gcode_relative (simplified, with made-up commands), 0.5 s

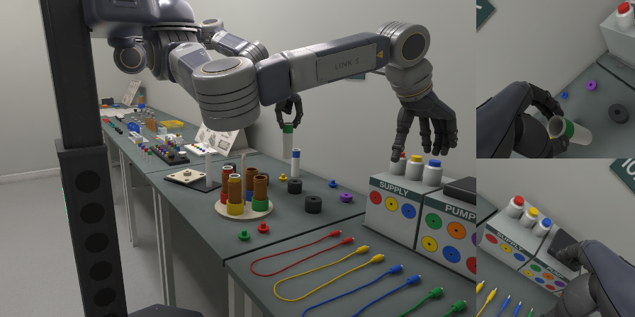R 451 -572 1063, 0 0 -100, 100 0 0, 96, tips 15 -12 123, 21 106 124, 4 106 125, -13 107 122, -28 104 102. L 472 -143 1051, 0 0 -100, -99 14 0, 25, tips 15 -27 124, 24 -66 125, 6 -67 125, -10 -42 56, -22 -42 51. Base. Camera -180 -942 1245, 48 83 -29, 86 -51 -1

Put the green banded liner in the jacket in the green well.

T2 G91 G1 X-97.7 Y-12.7 Z-21.0 A0.0 B0.0 C0.0 S10.4
